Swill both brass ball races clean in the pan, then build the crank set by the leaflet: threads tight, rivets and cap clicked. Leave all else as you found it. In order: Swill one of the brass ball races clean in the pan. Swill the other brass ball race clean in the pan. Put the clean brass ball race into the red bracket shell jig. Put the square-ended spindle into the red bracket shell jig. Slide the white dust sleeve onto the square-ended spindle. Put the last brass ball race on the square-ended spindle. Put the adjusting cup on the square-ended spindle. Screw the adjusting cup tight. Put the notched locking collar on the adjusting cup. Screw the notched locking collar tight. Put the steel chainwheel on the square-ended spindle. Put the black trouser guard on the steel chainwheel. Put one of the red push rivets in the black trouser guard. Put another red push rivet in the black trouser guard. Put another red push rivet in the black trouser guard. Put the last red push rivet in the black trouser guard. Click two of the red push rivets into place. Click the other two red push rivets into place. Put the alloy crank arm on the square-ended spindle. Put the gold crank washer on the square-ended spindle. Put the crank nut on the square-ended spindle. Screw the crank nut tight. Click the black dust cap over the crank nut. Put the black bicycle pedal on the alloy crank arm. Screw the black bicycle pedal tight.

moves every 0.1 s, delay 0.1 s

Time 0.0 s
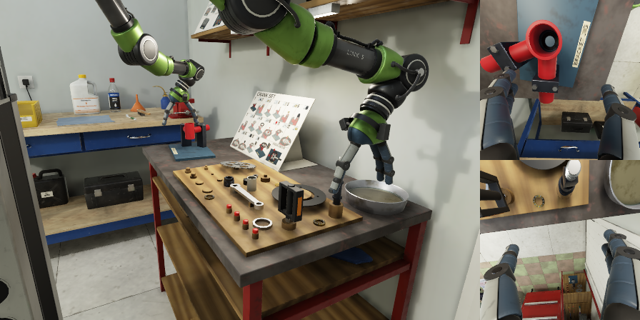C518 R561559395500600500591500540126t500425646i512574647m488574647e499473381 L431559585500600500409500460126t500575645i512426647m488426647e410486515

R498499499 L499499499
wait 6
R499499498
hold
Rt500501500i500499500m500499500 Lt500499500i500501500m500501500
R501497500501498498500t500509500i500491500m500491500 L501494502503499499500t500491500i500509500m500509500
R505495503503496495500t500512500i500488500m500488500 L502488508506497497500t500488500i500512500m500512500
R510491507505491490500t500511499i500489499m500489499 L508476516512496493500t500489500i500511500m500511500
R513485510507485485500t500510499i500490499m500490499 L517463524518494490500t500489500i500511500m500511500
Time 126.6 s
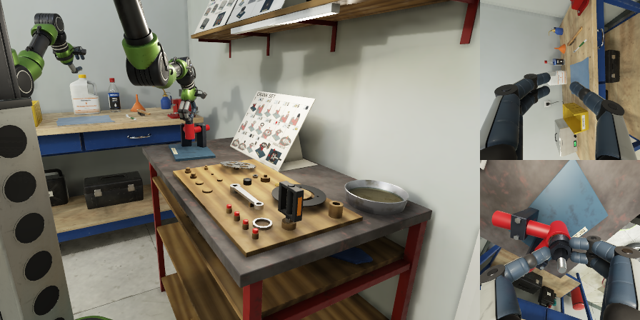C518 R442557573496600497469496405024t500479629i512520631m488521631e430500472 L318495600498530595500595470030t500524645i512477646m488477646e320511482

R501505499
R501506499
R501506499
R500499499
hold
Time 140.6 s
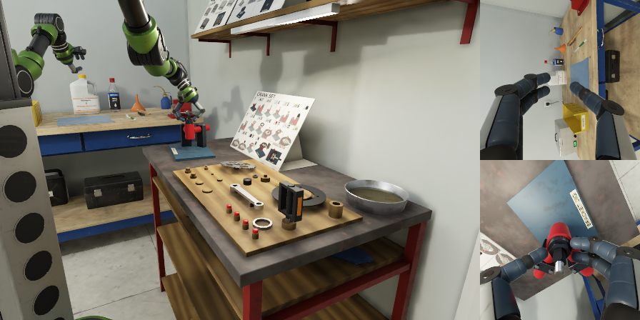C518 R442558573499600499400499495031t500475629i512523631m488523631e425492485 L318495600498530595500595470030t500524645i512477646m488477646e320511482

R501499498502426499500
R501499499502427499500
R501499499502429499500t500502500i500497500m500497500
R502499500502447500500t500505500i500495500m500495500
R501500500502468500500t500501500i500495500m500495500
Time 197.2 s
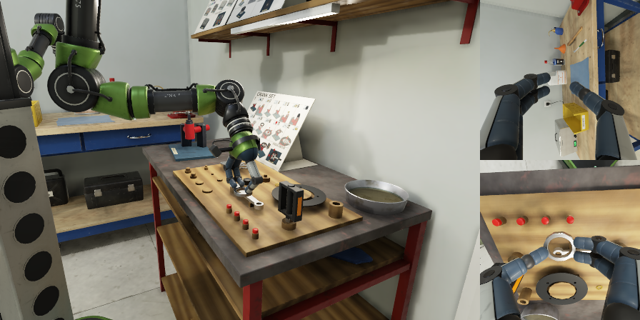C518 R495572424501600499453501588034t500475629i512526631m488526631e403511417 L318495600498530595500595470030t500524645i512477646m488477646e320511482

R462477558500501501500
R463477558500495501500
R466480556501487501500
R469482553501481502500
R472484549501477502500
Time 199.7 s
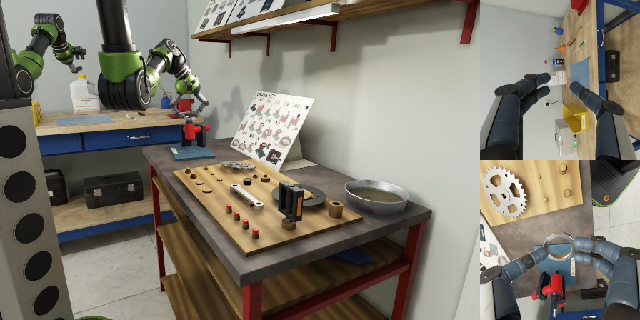C518 R450543524502600497407500462034t500475629i512526631m488526631e426513437 L318495600498530595500595470030t500524645i512477646m488477646e320511482

R487490547501475500500
R488490548501475500500
R489491548501475500500
R489492548501475500500
R489492548500475500500
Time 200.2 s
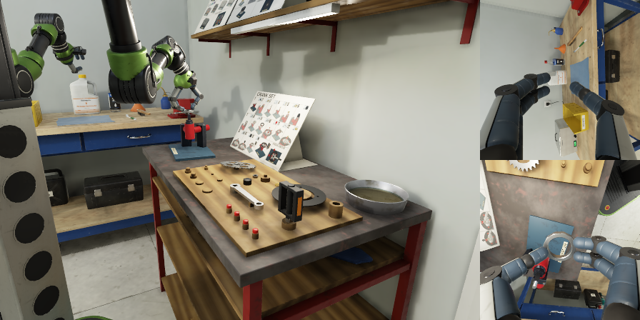C518 R445540544503600498427501432034t500475629i512526631m488526631e427509452 L318495600498530595500595470030t500524645i512477646m488477646e320511482

R490493548500475500500
R491494549501475500500
R492496548501476501500
R492498545501477501500
R494501537501482500500
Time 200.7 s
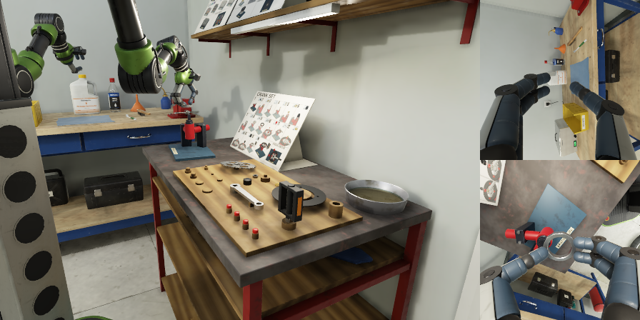C518 R442538564503600498454500411034t500475629i512526631m488526631e428503467 L318495600498530595500595470030t500524645i512477646m488477646e320511482

R496505528501487500500
R498505516501492500500
hold
hold
hold
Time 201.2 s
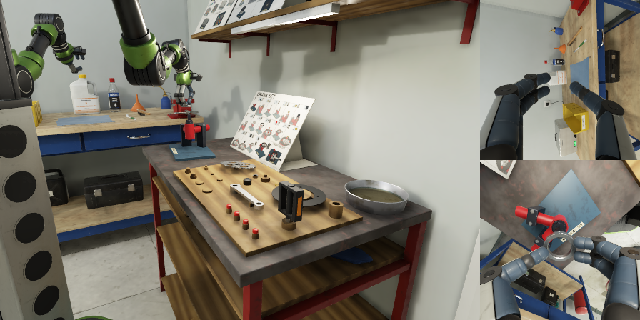C518 R440540574503600499469500405034t500475629i512526631m488526631e428500472 L318495601498530595500595470030t500524645i512477646m488477646e320511482

hold
R504505498501500501500
R507512497502500501500
R507517496
R505519496
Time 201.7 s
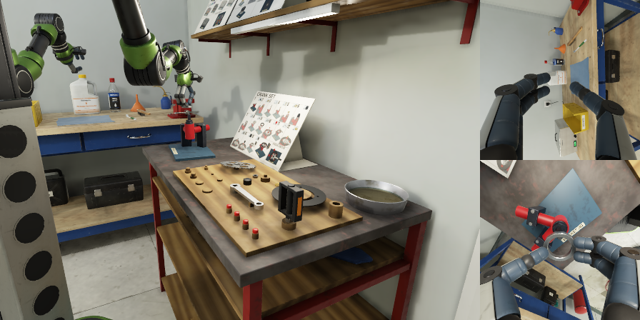C518 R441542574502600500469501405034t500475629i512526631m488526631e429501471 L318495600498530595500595470030t500524645i512477646m488477646e320511482

R502518498
R501519499
R500519499
R500519498
R500518498
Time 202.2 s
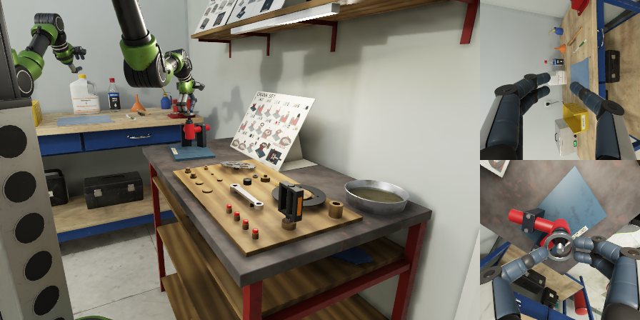C518 R442550573502600501469502405034t500475629i512526631m488526631e429502470 L318495600498530595500595470030t500524645i512477646m488477646e320511482

R500516498
R500511498
hold
hold
hold
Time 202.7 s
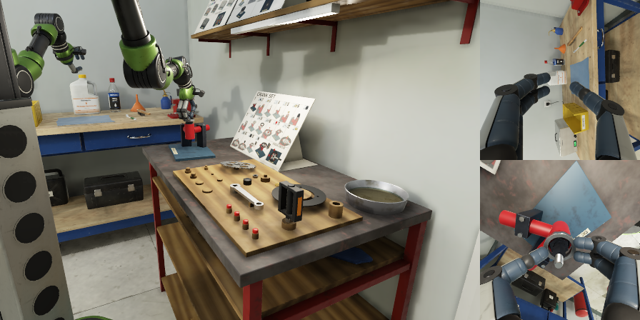C518 R442555573502600501469502405034t500475629i512526631m488526631e429502469 L318495600498530595500595470030t500524645i512477646m488477646e320511482

hold
R500501499
R500502499
R500504499
R500505499
R501505499
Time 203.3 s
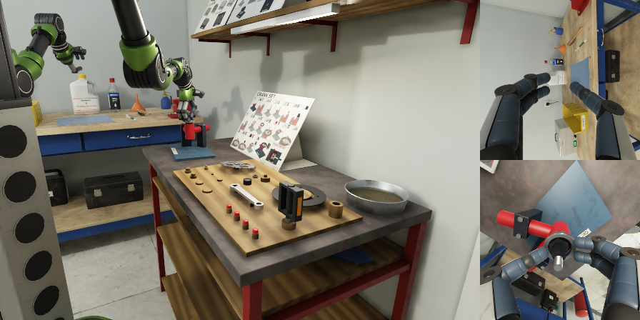C518 R442557573502600501469502405034t500475629i512526631m488526631e429502469 L318495600498530595500595470030t500524645i512477646m488477646e320511482

R501505499
R500505498
R500499498
hold
hold
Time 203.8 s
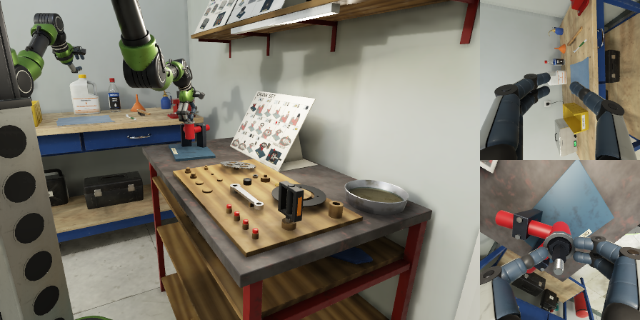C518 R442557573502600501469502405034t500475629i512526630m488526631e429502469 L318495600498530595500595470030t500524645i512477646m488477646e320511482

hold
hold
hold
R500499498500523500500t500506498i500495498m500495498
R500499498500545500500t500501500i500499500m500499500
R500499498501564501500t500499500i500501500m500501500
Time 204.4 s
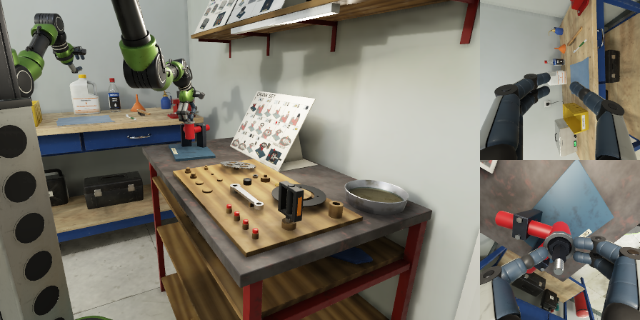C518 R442557573502600501459502409034t500475629i512525630m488525631e428501471 L318495600498530595500595470030t500524645i512477646m488477646e320511482

R500500499501571500500i500501500m500501500
R500500499502574500500i500501500
R500499500502575499500t500501500
R501499500502575499500i500499500
R501499500501572500500t500497500i500503500m500504500
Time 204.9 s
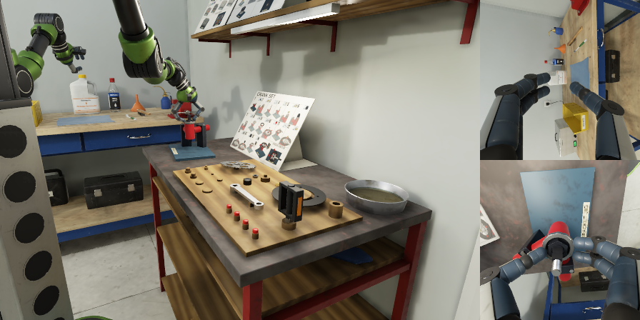C518 R442557573501600501401502484035t500473629i512526630m488526631e424490486 L318495600498530595500595470030t500524645i512477646m488477646e320511482

R502498499500554500500t500492501i500507501m500507501
R502497498499531501500t500491501
Rt500493501m500503500
R501496498500503502500t500499500
R501502497
